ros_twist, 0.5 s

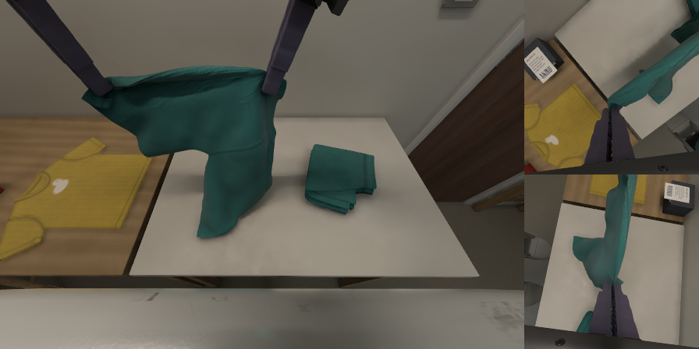R 435 -14 1135, 7 31 -95, 100 -1 7, 3. L 433 265 1136, 10 0 -99, -52 -85 -6, 3. Base. Head 0 54. Camera 146 0 1290, 58 0 -82, 0 -100 0

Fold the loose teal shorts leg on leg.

right_twist: {linear: {x: 0.000, y: 0.000, z: 0.000}, angular: {x: 0.00, y: 0.00, z: 0.00}}
right_gripper: {position: 0.000}
left_twist: {linear: {x: 0.000, y: 0.000, z: 0.000}, angular: {x: 0.00, y: 0.00, z: 0.00}}
left_gripper: {position: 0.000}
cmd_vel: {linear: {x: 0.025, y: 0.000}, angular: {z: 0.000}}
head: {pan: 0.00, tilt: 0.00}
